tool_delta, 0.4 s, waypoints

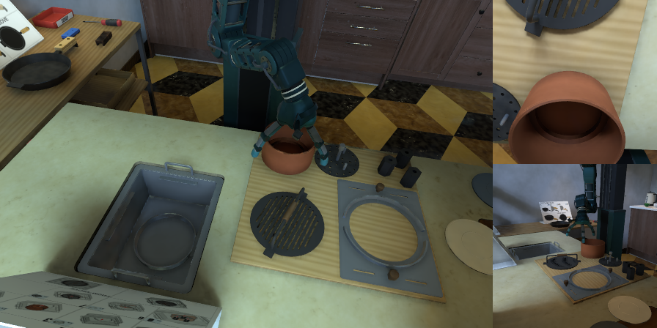R 143 564 593, -1 100 0, -81 -1 59, 148, tips 0 -101 141, 87 50 141, -88 51 141. Base. Camera 1465, 4 73 68, 100 -5 0

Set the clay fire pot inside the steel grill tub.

R419537507501500462500t500501501i500500500m500500500 B500500500
